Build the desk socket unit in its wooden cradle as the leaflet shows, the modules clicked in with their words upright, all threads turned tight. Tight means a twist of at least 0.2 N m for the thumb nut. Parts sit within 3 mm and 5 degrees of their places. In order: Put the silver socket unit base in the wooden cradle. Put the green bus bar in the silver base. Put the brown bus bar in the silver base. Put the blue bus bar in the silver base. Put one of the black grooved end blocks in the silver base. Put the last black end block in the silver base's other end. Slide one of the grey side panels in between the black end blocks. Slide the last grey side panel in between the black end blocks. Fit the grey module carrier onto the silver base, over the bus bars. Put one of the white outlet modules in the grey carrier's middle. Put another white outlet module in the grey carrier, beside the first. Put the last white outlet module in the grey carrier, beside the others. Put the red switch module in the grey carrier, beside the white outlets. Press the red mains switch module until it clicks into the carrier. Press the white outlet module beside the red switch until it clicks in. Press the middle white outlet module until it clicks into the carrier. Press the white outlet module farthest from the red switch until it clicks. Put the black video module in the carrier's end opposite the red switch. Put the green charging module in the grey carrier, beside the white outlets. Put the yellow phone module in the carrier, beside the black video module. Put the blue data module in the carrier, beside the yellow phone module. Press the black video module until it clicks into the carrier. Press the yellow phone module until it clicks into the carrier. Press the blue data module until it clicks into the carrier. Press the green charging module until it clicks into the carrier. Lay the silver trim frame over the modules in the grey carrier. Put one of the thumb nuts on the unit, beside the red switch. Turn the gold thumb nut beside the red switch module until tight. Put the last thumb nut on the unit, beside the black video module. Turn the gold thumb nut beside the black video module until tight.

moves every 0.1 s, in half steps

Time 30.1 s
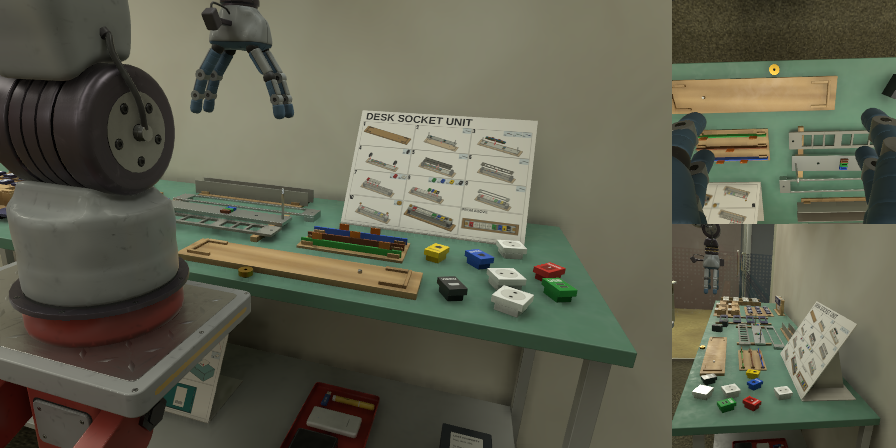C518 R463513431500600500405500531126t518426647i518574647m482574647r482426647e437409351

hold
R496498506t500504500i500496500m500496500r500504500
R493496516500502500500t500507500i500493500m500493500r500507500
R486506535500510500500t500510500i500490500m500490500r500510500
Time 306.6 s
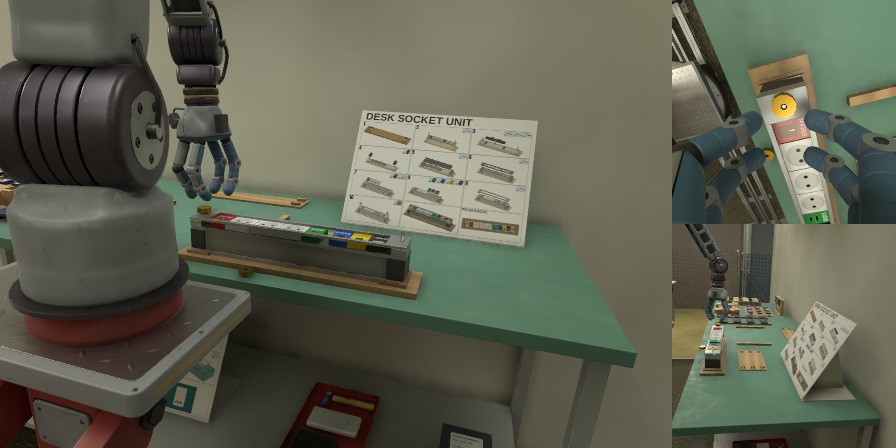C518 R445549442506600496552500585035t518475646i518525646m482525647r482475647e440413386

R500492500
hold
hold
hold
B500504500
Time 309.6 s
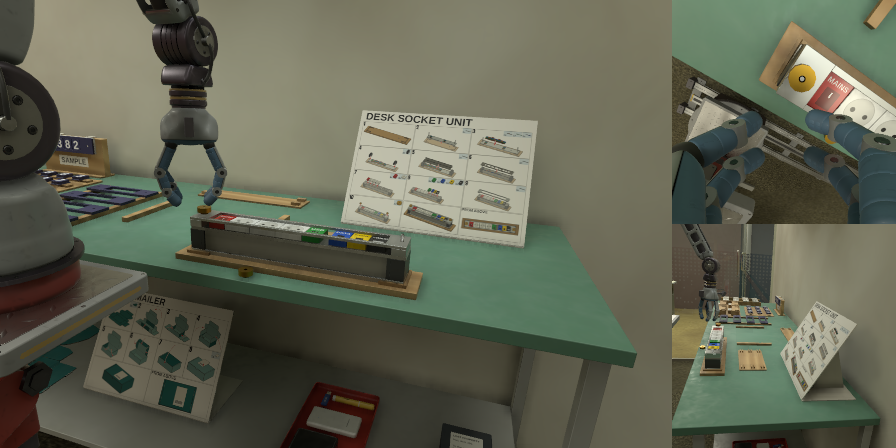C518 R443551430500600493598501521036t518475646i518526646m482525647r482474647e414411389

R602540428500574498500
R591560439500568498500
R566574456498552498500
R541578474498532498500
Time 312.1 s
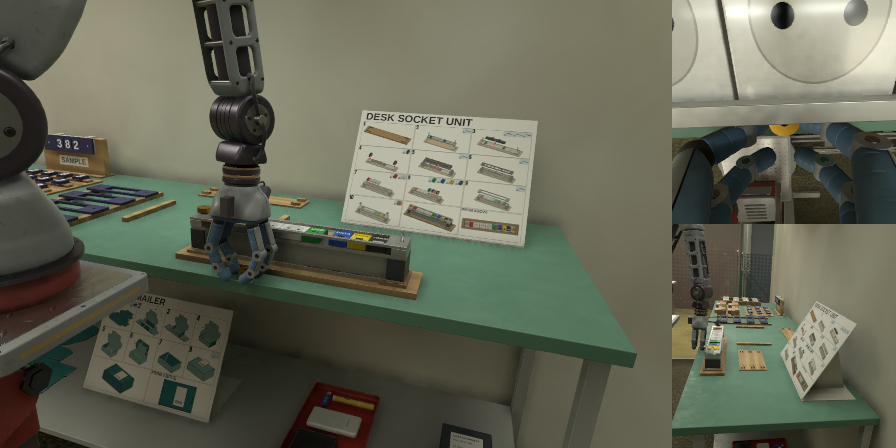C518 R463578416498600493595500468022t518482647i518520647m482516647r482485647e446425405

Rt500502500i500499500m500494500r500506500
Rm500494500r500506500
Rt500501499i500499499m500494500r500506500
Rm500494500r500506500
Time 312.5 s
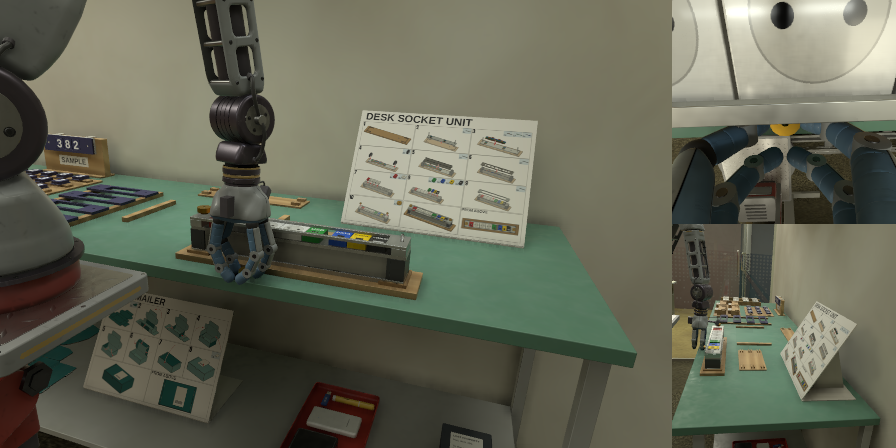C518 R463578416498600493595500468022t518483647i518520647m482509647r482492647e446425405

Rm500494499
Rt500509497i500489496m500491495r500509495
Rt500516494i500479492m500483490r500518489
Rt500521491i500472487m500476485r500525484
Ri500472488
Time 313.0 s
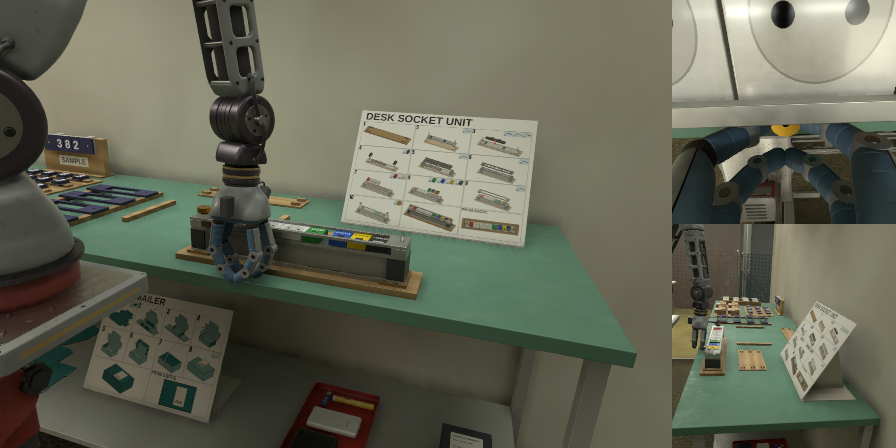C518 R463579416497600493595500468018t518485647i518519646m482506645r482495645e446425405

Rt500519491r500523486
R500496500
R500482500500498500500m500478487
R500464500500494500500
R500444500500482500500
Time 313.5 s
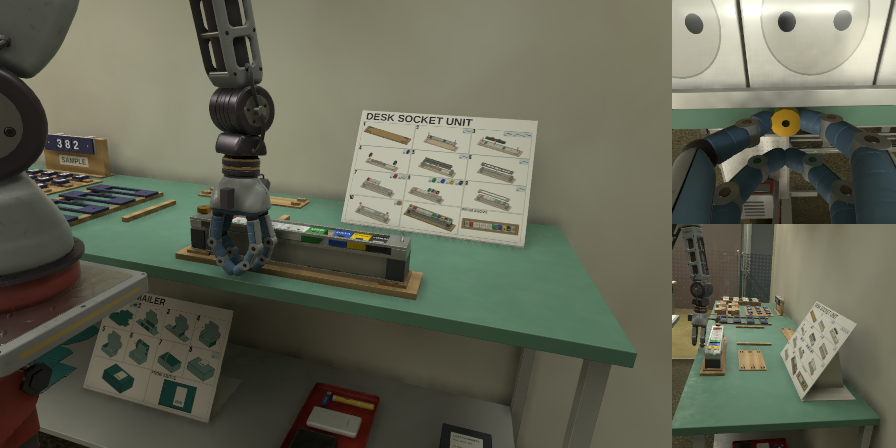C518 R463574416498600493596500471018t518485647i518519646m482506645r482495645e443423403

R500432500500466500500
R504424500500444500500
R508426502500426500500
R518428501500410500500
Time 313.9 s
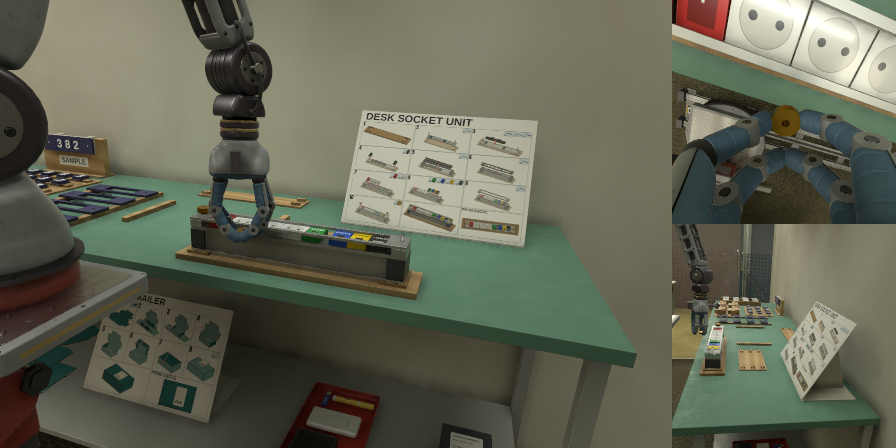C518 R464559416501600493599500513018t518485647i518519646m482506645r482495645e430415392

R530436502498400500500
R546448503498394500500
R558462505500394500500
R568478502500394500500
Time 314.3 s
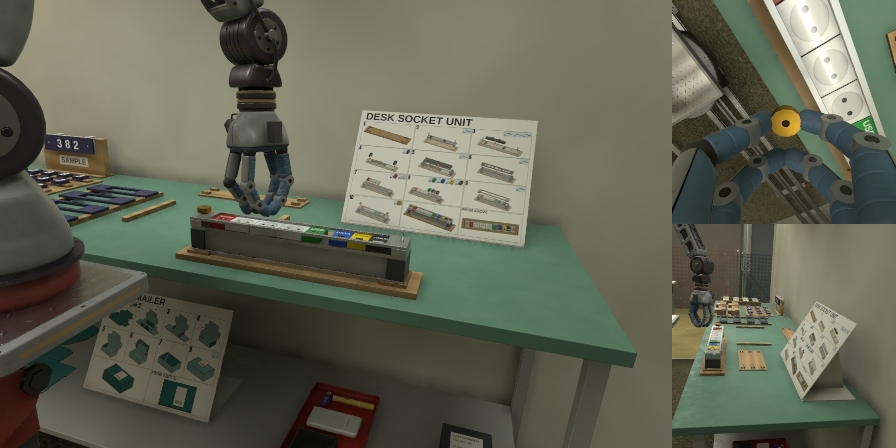C518 R474549417505600496566500575018t518485647i518519646m482506645r482495645e424412386

R572490504500392498500
R572500506500394498500
R570502504500396500500
R570504504498396500500
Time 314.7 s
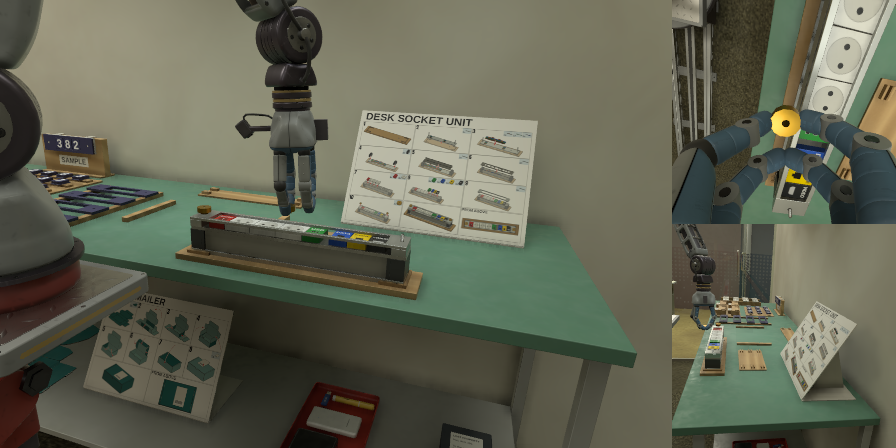C518 R489549418506600500498500600018t518485647i518519646m482506645r482495645e431414387

R572504504500396498500
R572506504500396498500
R572506504500394500500
R574504504500392500500
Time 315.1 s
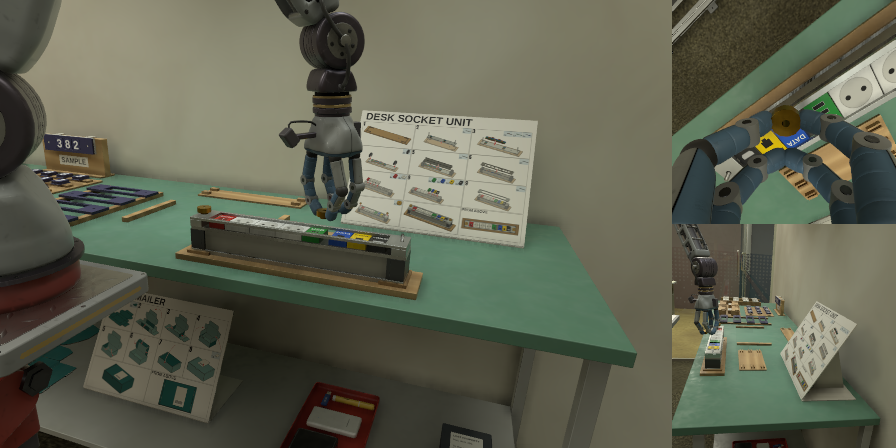C518 R503550419504600505432499573018t518485647i518519646m482506645r482495645e441418388

R576504504500392500500
R574504504500400498500
R574506506500412498500
R574506506500430498500
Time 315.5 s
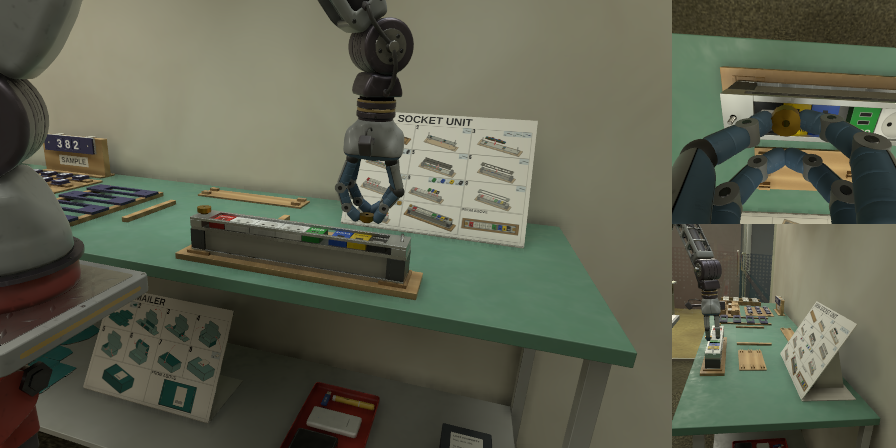C518 R518551420501600507401499516018t518485647i518519646m482506645r482495645e452424390

R572508506500448500500
R560510505500470500500
R546514503500486500500
R526512501
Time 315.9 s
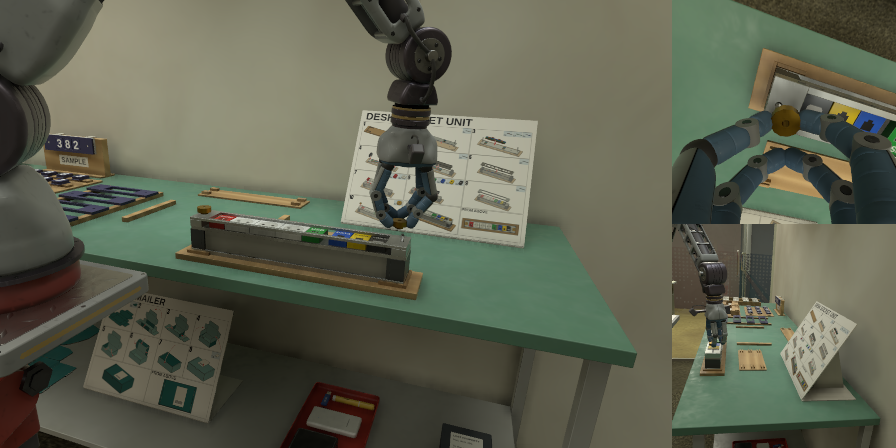C518 R530553421499600507400499497018t518485647i518519646m482506645r482495645e462430392

R512506499
R502500500500500498500
hold
hold
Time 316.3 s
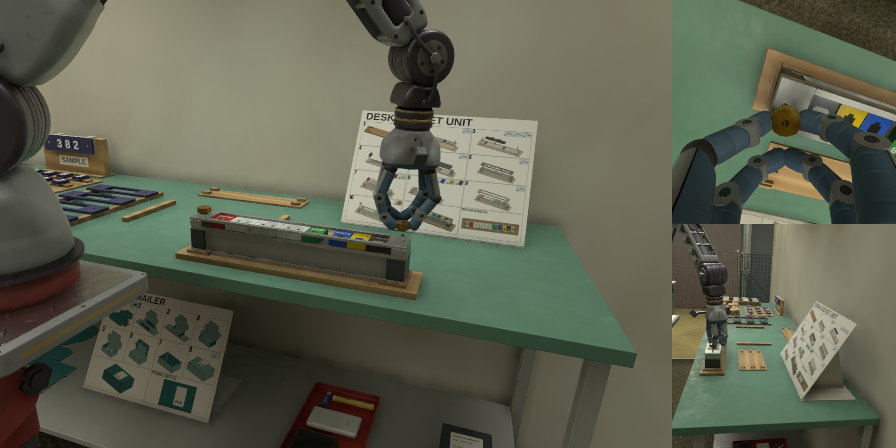C518 R530554421499600507400500496018t518485647i518519646m482506645r482495645e463431392

R502504500
R504508500
R504510500
R502510498
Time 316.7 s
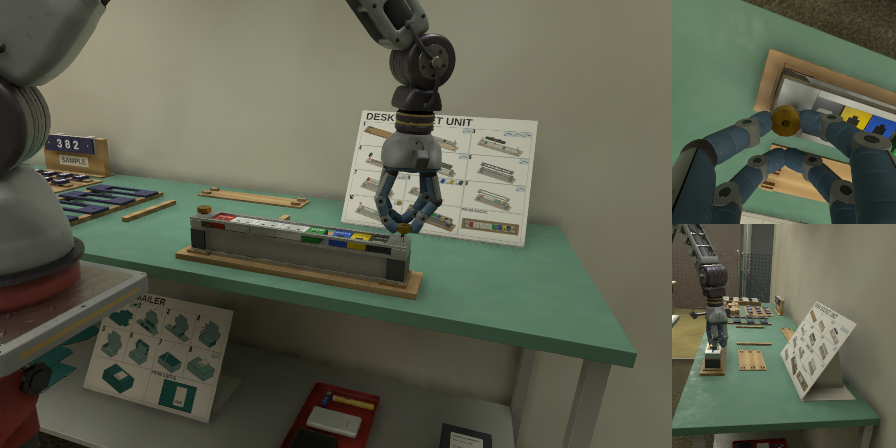C518 R531555421499600507400500496018t518485647i518519646m482506645r482495645e464432392

R500510498
R498510500
R498512500
R498512500
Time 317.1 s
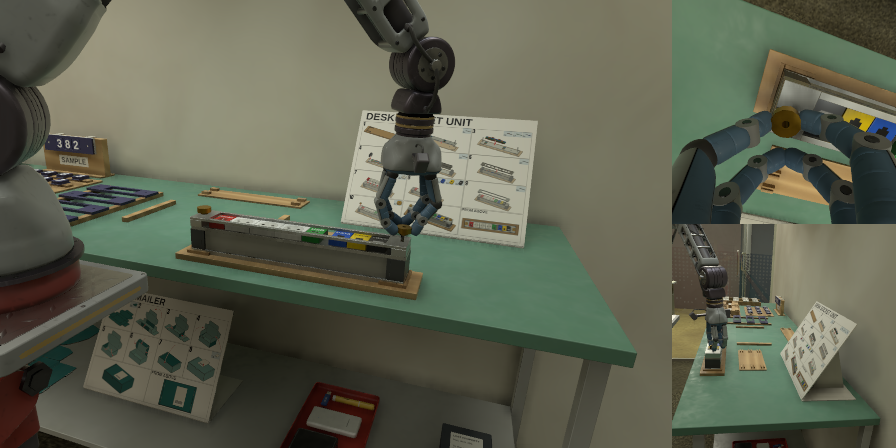C518 R531556421500600507400500496018t518485646i518519646m482506645r482495645e464432392

R498512500
hold
hold
R498506500
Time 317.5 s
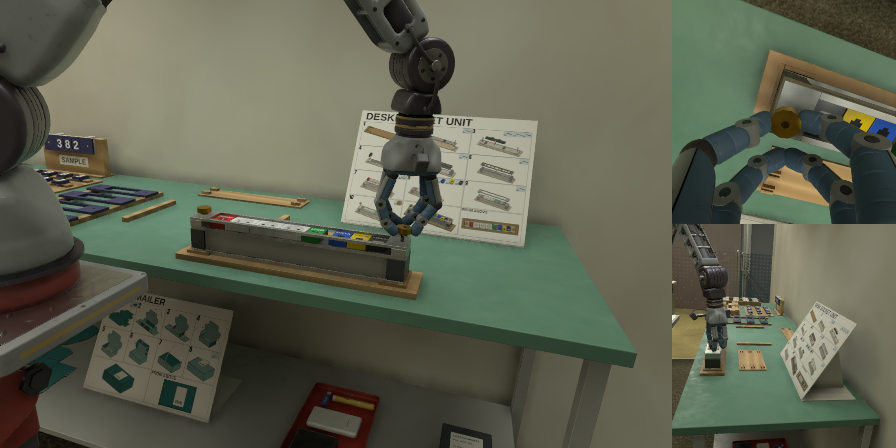C518 R531556421500600507400500496018t518485646i518519646m482506645r482495645e464432392

R498502500
R498498500
R500492500
hold
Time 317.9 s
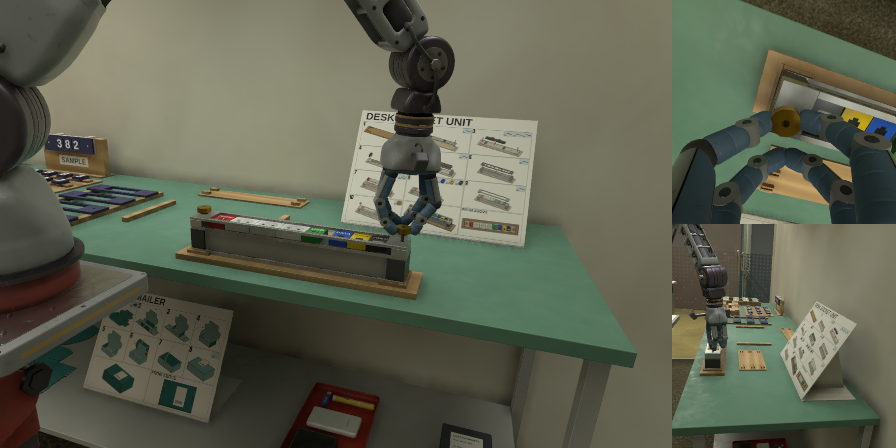C518 R531555421499600507400500496018t518485646i518519646m482506645r482495645e464432392

R498496500
hold
hold
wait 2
R502502500
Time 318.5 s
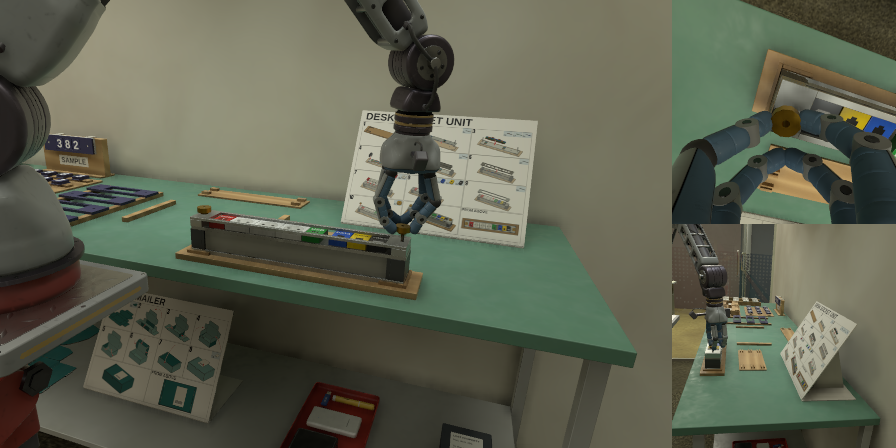C518 R531555421499600507400500496018t518485646i518519646m482506645r482495645e464431392

R502504500
R502508500
R500508500
R500510500
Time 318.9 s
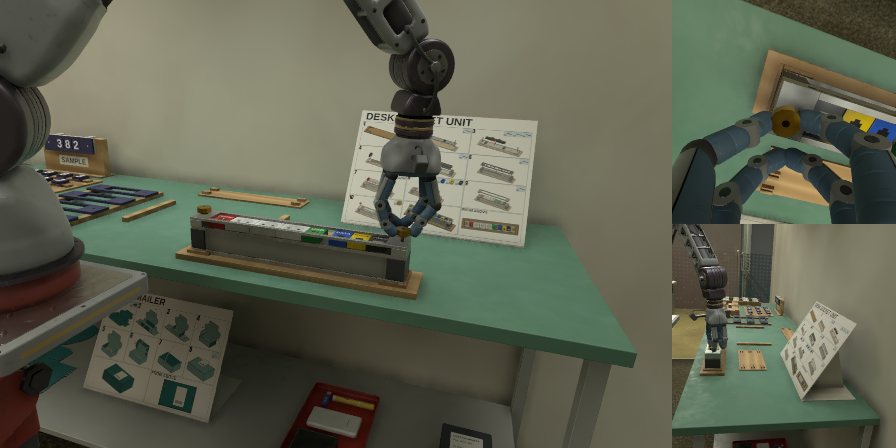C518 R531556421499600507400500497018t518485646i518519646m482506645r482495645e464432392

R500508500
hold
hold
R500500500
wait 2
R504500498500524500500
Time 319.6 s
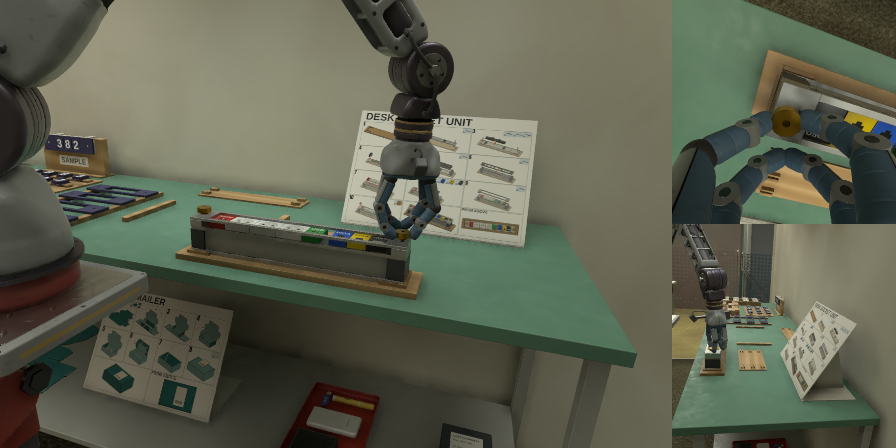C518 R531558421499600507400500497018t518485646i518519647m482506645r482495645e465433392

R508500498500554500500
R510500495500584500500
R512500493500604500500
R511500489500616500500
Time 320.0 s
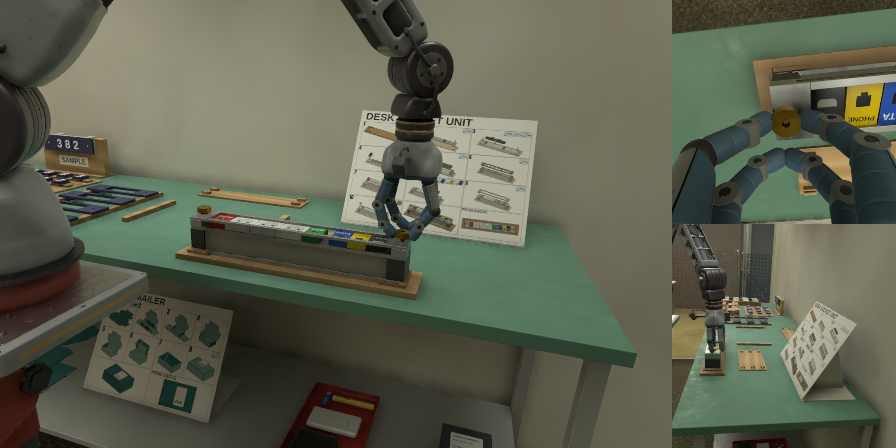C518 R533558420503600507411500546018t518485646i518519647m482506645r482495645e465432392

R509500485500618500500
R505500486500618500500
R503500484500618500500
R499500484500620500500
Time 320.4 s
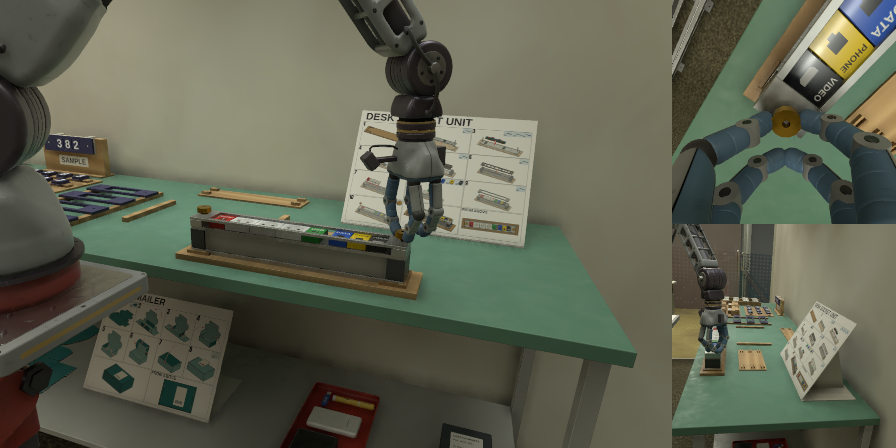C518 R535558417507600503464500593018t518485646i518519647m482506645r482495645e464432392

R497500484500620500500
R493500484500618500500t501517492i499471487
R489500487500618500500
R487500489500618500500
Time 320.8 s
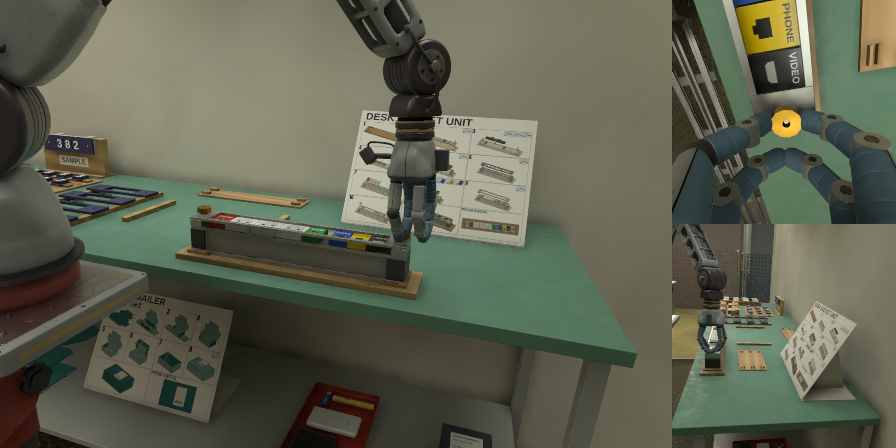C518 R534558414506600496553500585018t518485646i518519647m482506645r482495645e464432392

R485500491500620500500
R484500495500618500500
R482500499500618500500
R482500503502618500500
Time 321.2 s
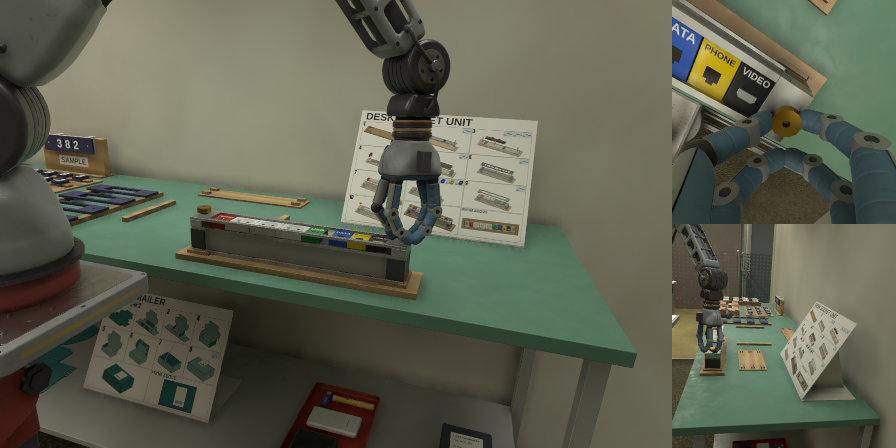C518 R531558412501600492598500519018t518485646i518519647m482506645r482495645e464432393

R484500505502620500500
R484500507500620502500
R487500511500618502500
R489500513500618500500
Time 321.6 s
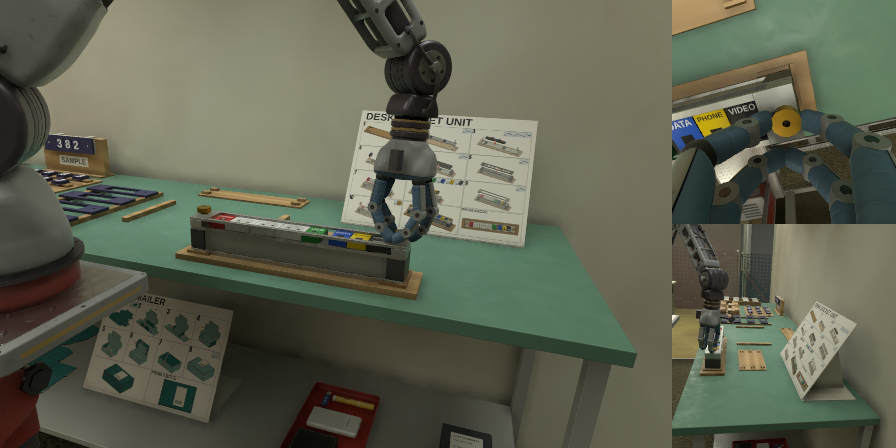C518 R527558414495600494580500440018t519485646i518519647m482506645r482495645e465433393

R493500514500618498500
R495500516500618500500
R499500516502618500500
R503500516502618500500
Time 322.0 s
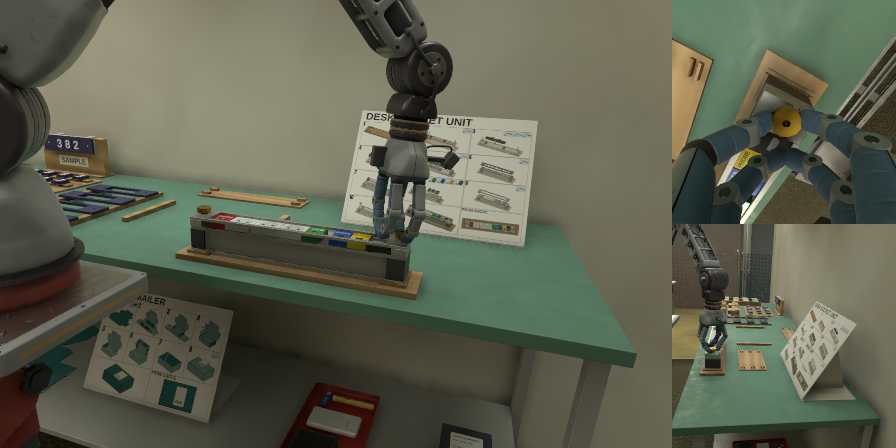C518 R526558416492600498521500402018t519485646i518519647m482506645r482495645e465433393

R507500516500618500500
R509500514500618500500
R511500511500616500500
R510500507500600500500
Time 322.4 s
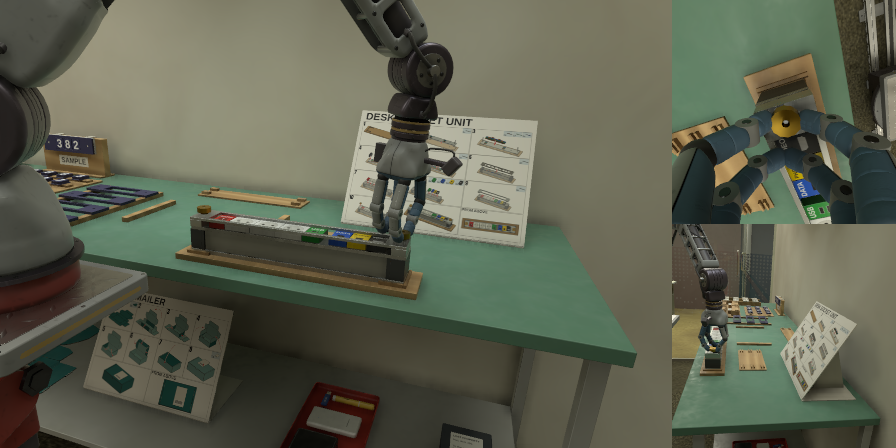C518 R527558420494600505435500424018t519485646i518519647m482506645r482495645e465433393

R510500505500578500500
R506500502500546500500
hold
hold
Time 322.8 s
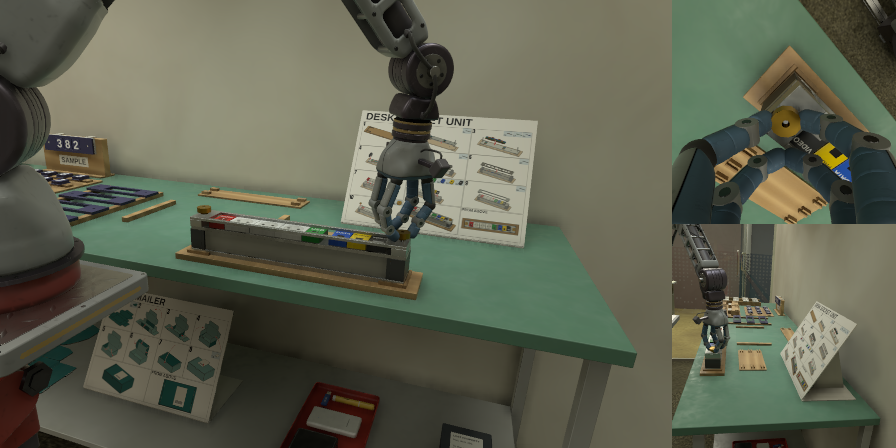C518 R529558421496600507412500453018t519485646i518519647m482506645r482495645e465433393

hold
R498500500t500509497i500485495m500488495r500512494
R496500500498496500500t500499500i500499500m500499500r500501500
R496500498i500501500m500501500r500499500
R496500498500492500500
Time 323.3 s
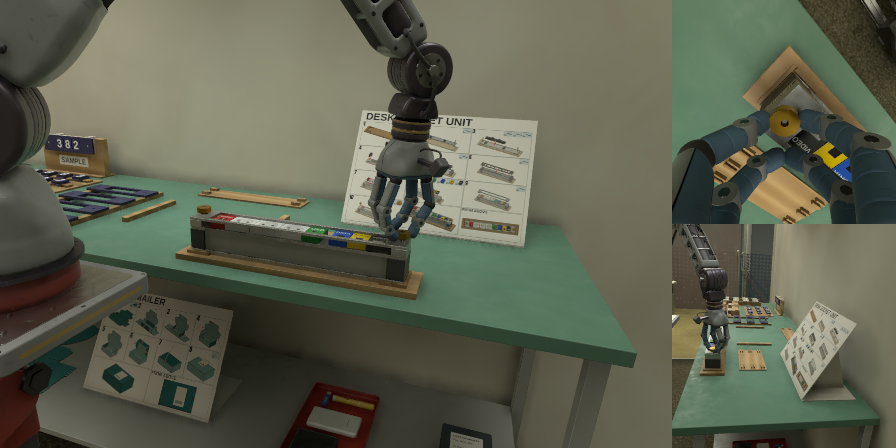C518 R529558421496600506412500452021t519482647i518520647m482507646r482494646e465432393

R496500498500474500500t500500499i500501499m500500499r500500499
R492500496500452500500i500501499m500501499r500499499
R490500493500422500500t500497499i500505500m500505500r500496500
R489500489500398500500t500492500i500508501m500513501r500488501
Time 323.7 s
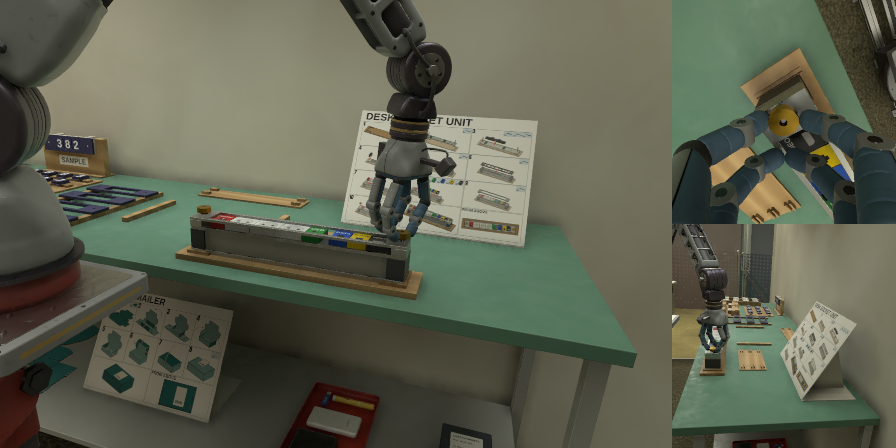C518 R527558420495600505431500427025t519480646i518521646m482509645r482492645e464432393

R493500484500384500500t500490500m500515501r500484501
R495500484500382500500t500494500i500504500m500512501
R499500482500382500500t500499500i500500499r500492500
R501500484500382500500t500503500m500503500r500496500
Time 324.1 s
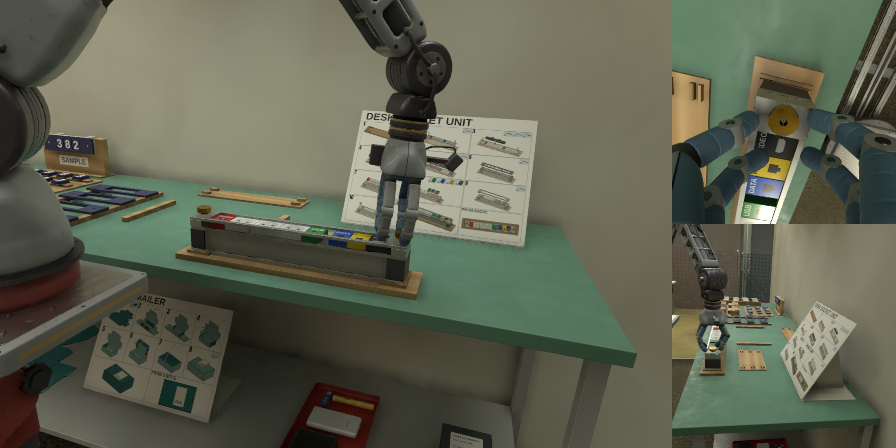C518 R526558416493600500506500400039t519472646i518527647m482523646r482477647e465432393

R505500484500382500500t500503500i500498500
R509500485500382500500i500498500
R511500487500382500500
R513500489500382500500
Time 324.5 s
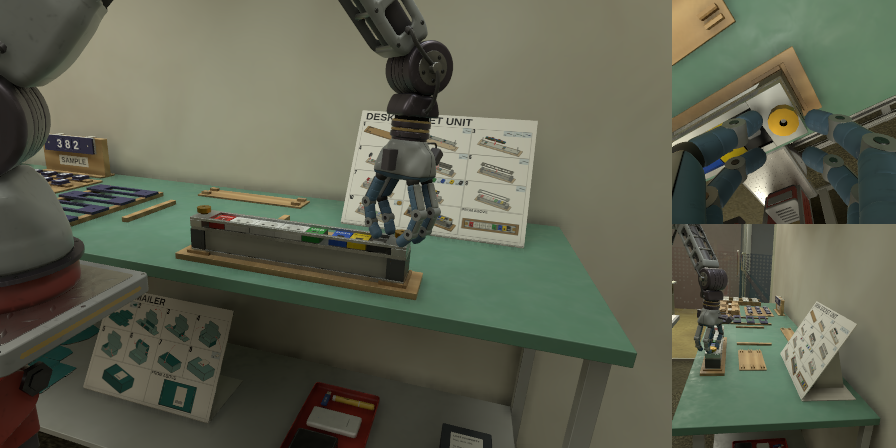C518 R528558413495600495577501436035t519475646i518525646m482524646r482476647e465432393

R516500493500382500500
R518500497500382500500
R516500501500382500500
R516500503500382498500
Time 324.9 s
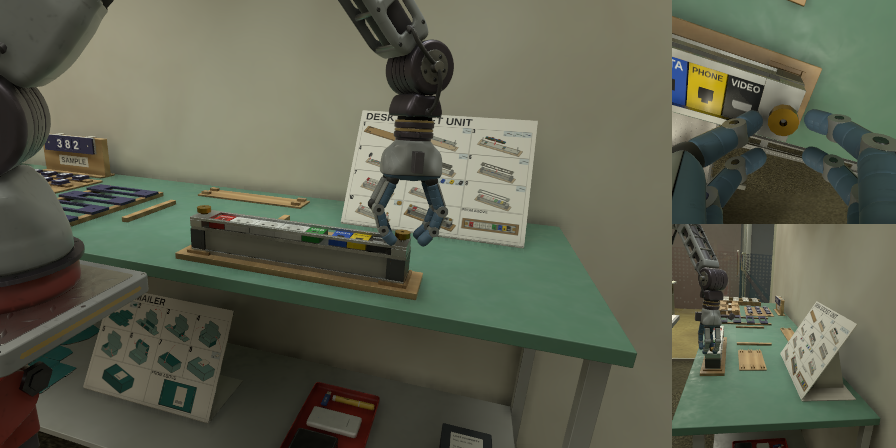C518 R531558412500600493599501513034t519475646i518525646m482524646r482476647e465432393

R516500507500382498500
R515500509500382500500
R511500513500382500500
R509500514500382500500
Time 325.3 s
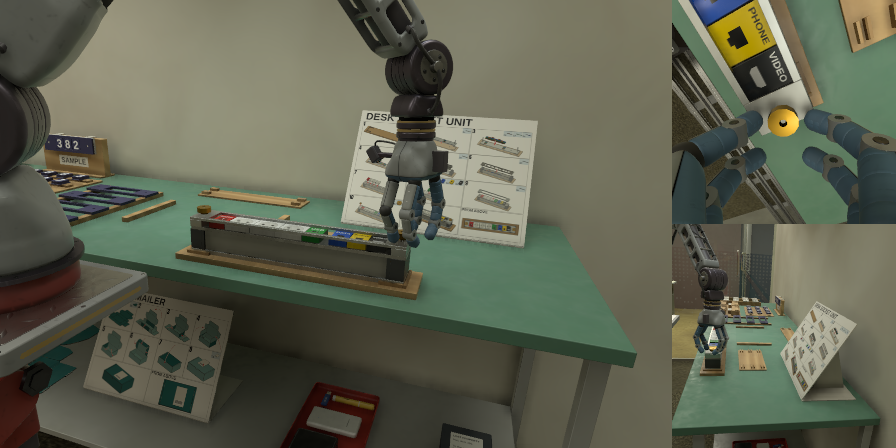C518 R534558414505600496558500582034t519475646i518525646m482524646r482476647e465432393

R505500516500382500500
R503500516500382500500
R499500516500382500500
R497500516500382500500
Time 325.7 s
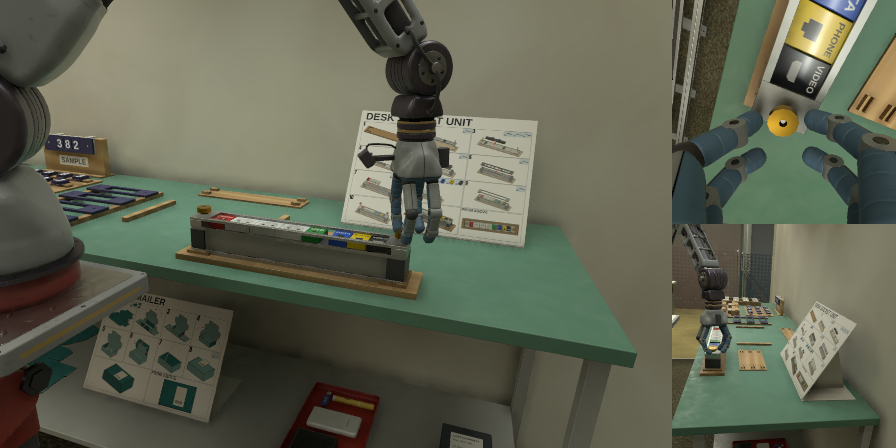C518 R535558418506600502480500598034t519475646i518525646m482524646r482476647e465432393

R493500514500380500500
R489500513500384500500
R488500509500400500500
R490500507500422500500
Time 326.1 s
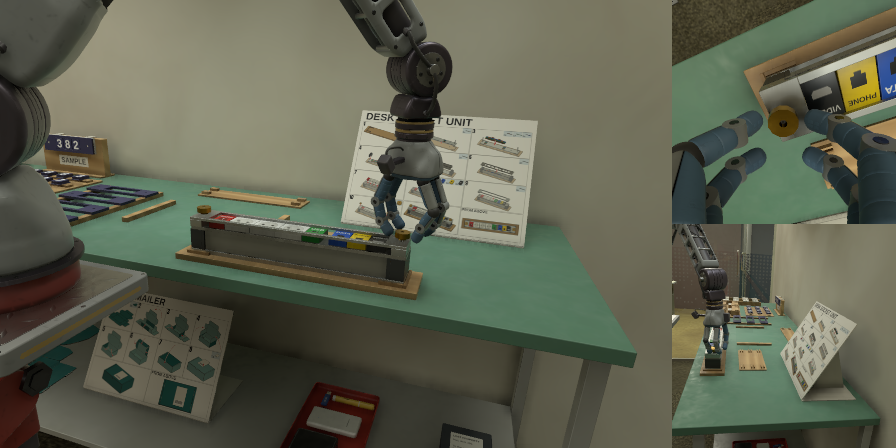C518 R533558420503600506417499555034t519475646i518525646m482524646r482476647e465432393

R494500504500454500500
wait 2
R500500500500500500500
hold
Rt500503500i500497500m500497500r500503500
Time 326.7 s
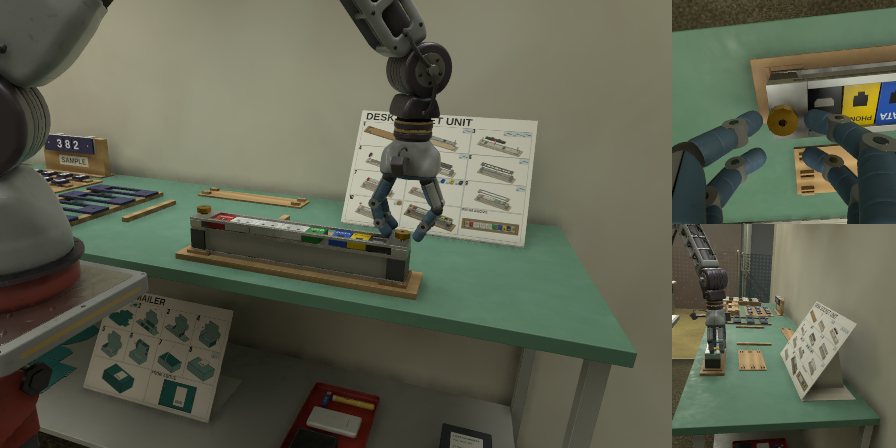C518 R532558421502600507407499537034t519475646i518525646m482524646r482476647e465432393

R502500500500502500500t500506500i500494500m500495500r500505500
Rt500509500i500491500
R502500498500504500500t500504500i500496500m500495500r500505500
R502500498500516500500i500495500m500495500r500505500
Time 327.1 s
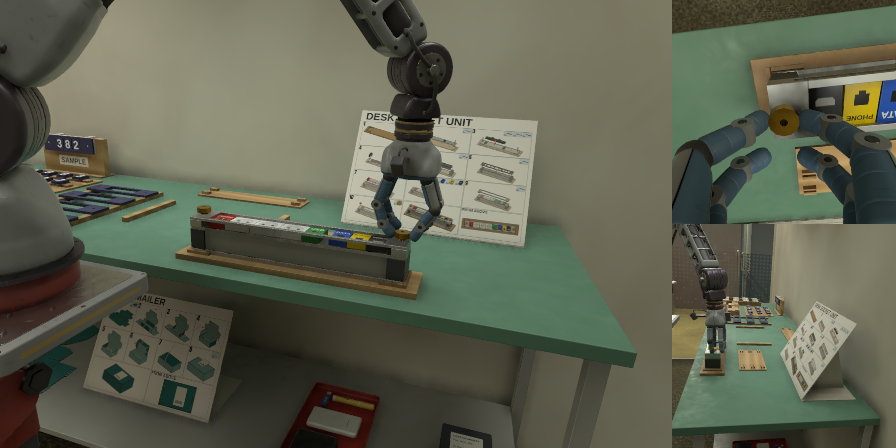C518 R532558421502600507408499539022t519481647i518519647m482519646r482481647e465432393

R504500498500536500500i500499500m500498500r500502500
R508500496500564500500t500507498i500490497m500492497r500508497
R510500491500592500500t500514495i500481492m500484493r500516493
R509500487500610500500t500519493i500475489m500479490r500522490
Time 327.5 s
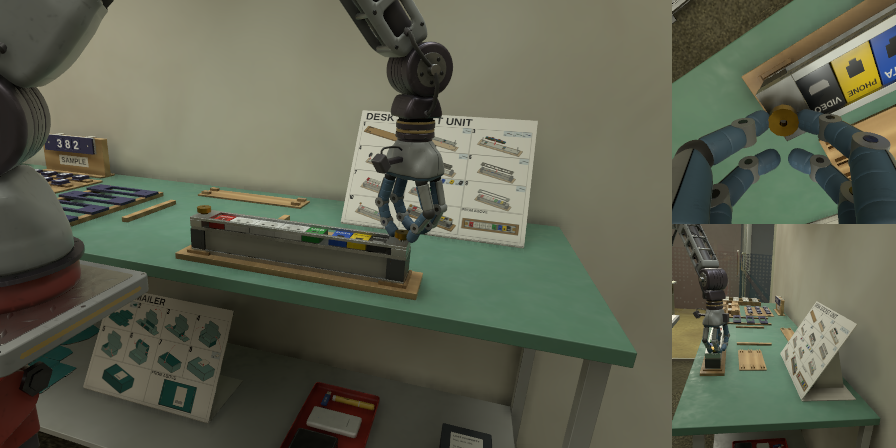C518 R534558420504600505430499572020t519482647i518518646m482511644r482489644e465432393

R509500485500616500500t500518492r500516492
R505500484500618500500t500519492i500474489r500512495
R501500484500618500500m500489495
R499498484500620500500
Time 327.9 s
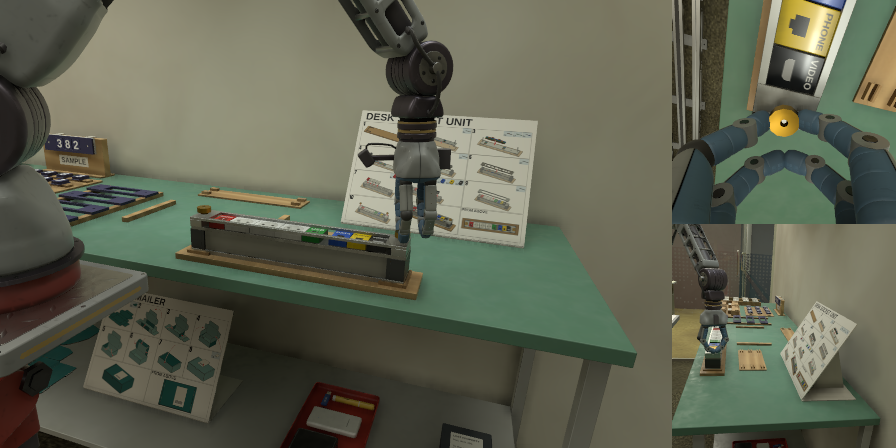C518 R535558416506600499514500599019t519483646i518518646m482506642r482495642e465432393

R495500484500620500500
R491500486500618500500
R489500489500618500500
R487500491500620500500
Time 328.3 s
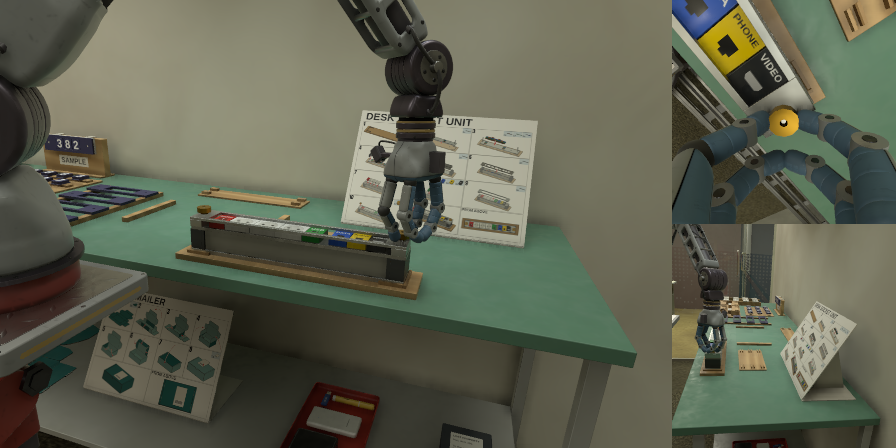C518 R533558413504600495583500556019t519483646i518517646m482506642r482495642e465432393

R486500493500620500500
R484500497500618500500
R484500501500618500500
R484500503500618500500
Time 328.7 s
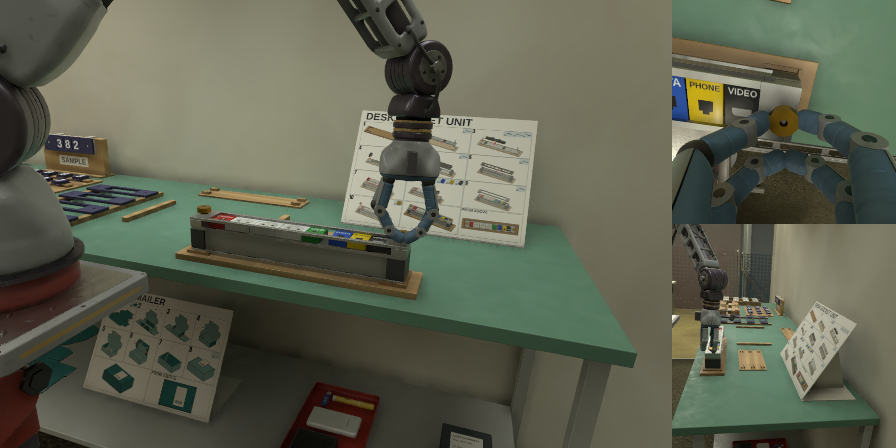C518 R530558412499600493599500488019t519483646i518517646m482506642r482495642e465432393

R484500507500620500500
R486500509500620500500
R489500513500618500500
R491500515500618500500
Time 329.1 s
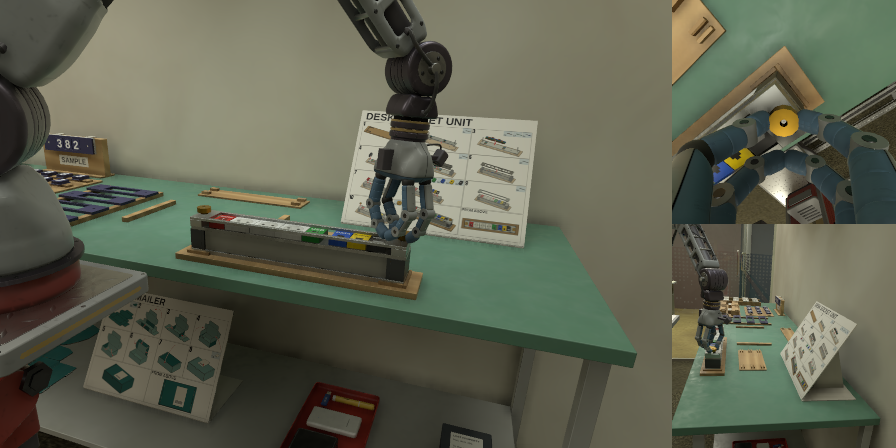C518 R527558414494600496558500419019t518483646i518517647m482506642r482495642e465432393

R495500516500618500500
R497500516500618500500
R501500516500618500500
R505500516500620500500
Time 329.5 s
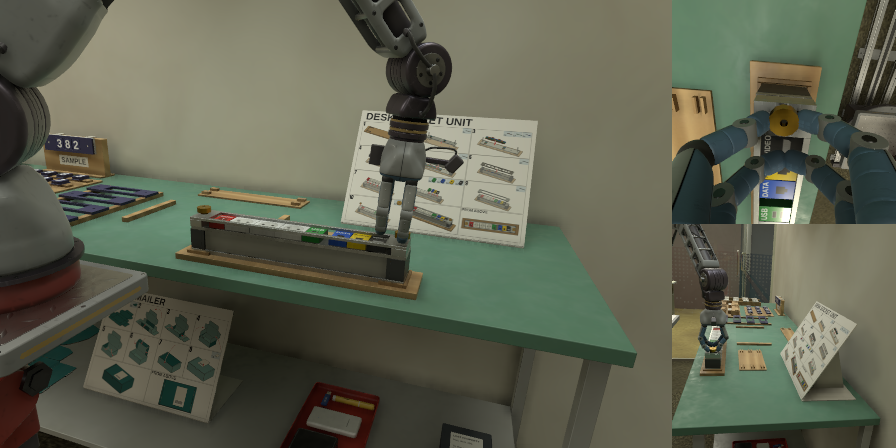C518 R526558418493600501480500402019t519483646i518518647m482506642r482495642e465432393

R509500514500620500500
R509500512500608500500
R508500508500590500500
R506498506500562500500
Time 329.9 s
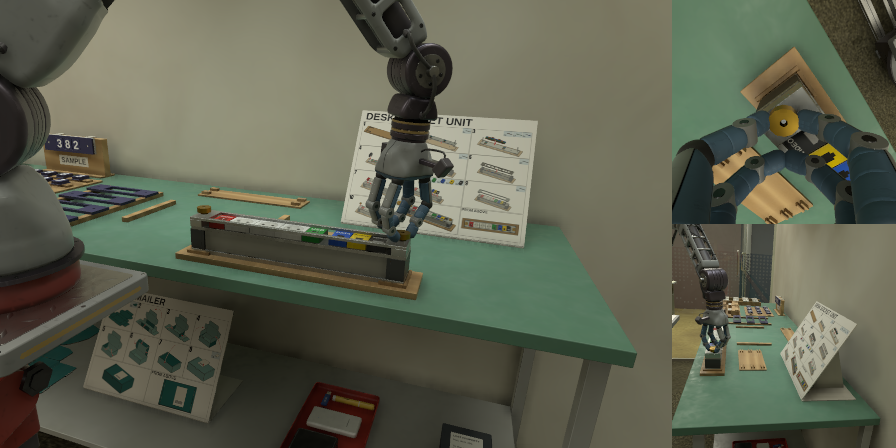C518 R528558420496600506416499446019t518483646i518517647m482506642r482495642e465433393

R504498502500532500500
hold
hold
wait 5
R500498500500498498500t500509496i500486495m500494497r500506497
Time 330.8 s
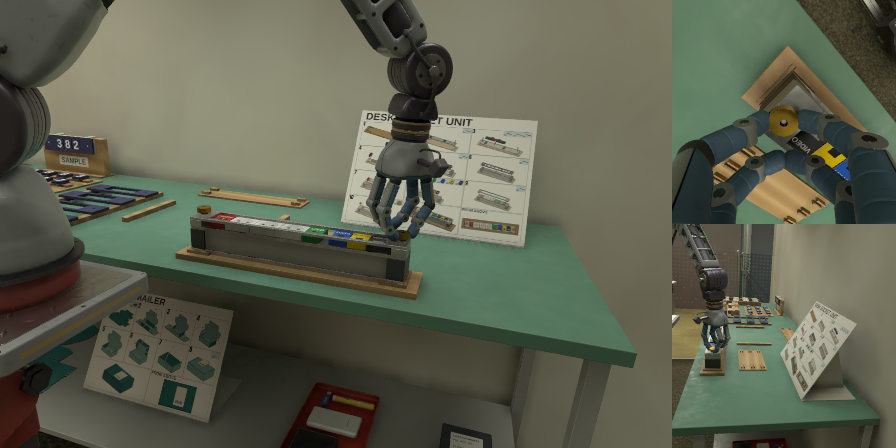C518 R528558421496600506412499453019t519483646i518517647m482506642r482495642e465433393

R498498500500494498500t500501500i500499500m500499500r500501500
R496498498500474500500t500499500i500501500m500501500r500499500
R494498496500448500500
R491500490500416500500t500499500m500501500r500499500
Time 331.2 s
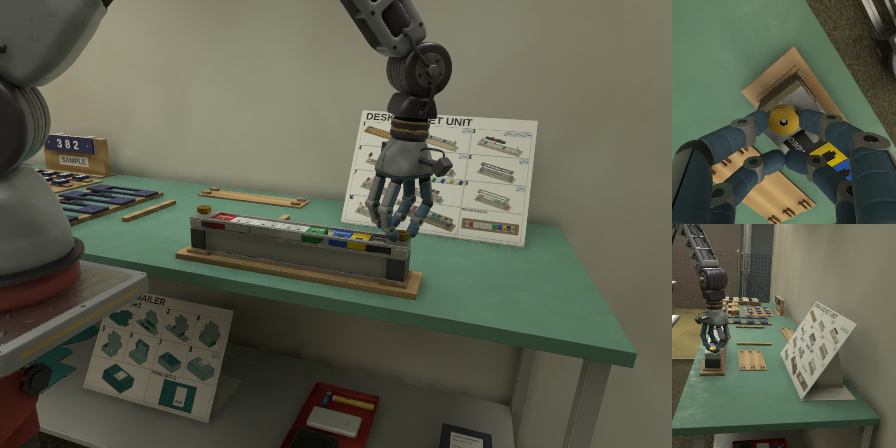C518 R528558420496600506418500443022t519481647i518519647m482507643r482493643e465432393

R489500487500394500500i500501500m500501500r500499500
R493500484500382500500t500495499i500504499m500505500r500495500
R495500484500380500500t500493499i500506499m500511502r500488502
R499500482500378500500i500505499m500513503r500486503
